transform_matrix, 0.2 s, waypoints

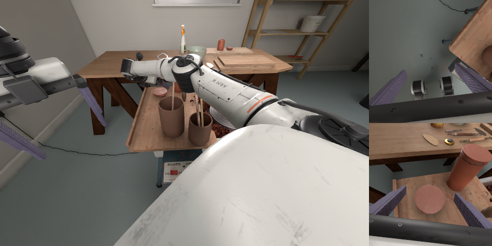R 718 -481 71, 30 -69 -66, -92 -40 0, 128. L 466 -28 196, 0 0 -100, 0 -100 0, 128. Camera 124 -61 437, 47 -54 -70, -75 -66 0
right matrix: 0.265 -0.917 0.297 0.718 -0.607 -0.399 -0.688 -0.481 0.749 0.002 -0.662 0.071; gripper: 0.128
left matrix: 1.000 0.002 0.000 0.466 0.002 -1.000 0.000 -0.028 0.000 0.000 -1.000 0.196; gripper: 0.128

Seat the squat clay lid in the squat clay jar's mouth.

right matrix: 0.266 -0.916 0.299 0.718 -0.608 -0.400 -0.686 -0.481 0.748 0.001 -0.664 0.071
